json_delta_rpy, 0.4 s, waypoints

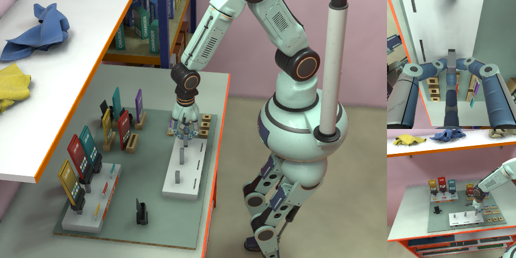R 388 114 87, 0 -5 -100, 73 -68 3, 13, tips 0 -14 146, 12 8 146, -14 8 147. Base. Camera 514 1472 1231, -9 -77 -63, -99 11 0

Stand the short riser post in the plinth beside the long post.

{"arm": {"position": {"x": 0.1, "y": -0.2, "z": -2.2}, "rotation": {"roll": 1.6, "pitch": 1.2, "yaw": 0.1}, "grip": 0.00, "thumb": {"thumb_x": 0.0, "thumb_y": 5.8, "thumb_z": -2.3}, "index": {"index_x": -5.6, "index_y": -7.8, "index_z": -3.9}, "middle": {"middle_x": 0.0, "middle_y": -0.3, "middle_z": -0.1}}, "base": {"forward": -0.2, "left": 0.3, "turn_left": 0.0}}
